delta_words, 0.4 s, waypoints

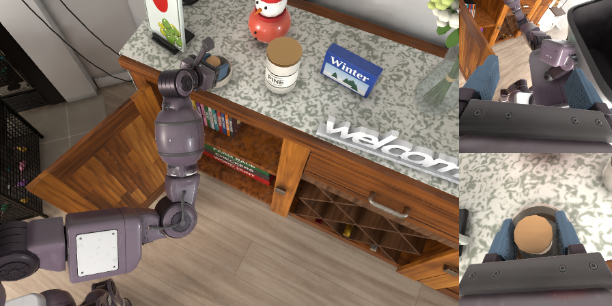R -85 850 656, 51 50 69, 80 0 -60, 53. L -945 617 274, 98 19 -1, 7 -42 -91, 94. Camera 1805, -5 91 41, 100 5 0

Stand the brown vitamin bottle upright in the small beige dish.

R left 7 up 26 near 11 tipaway 0 open 12 L right 0
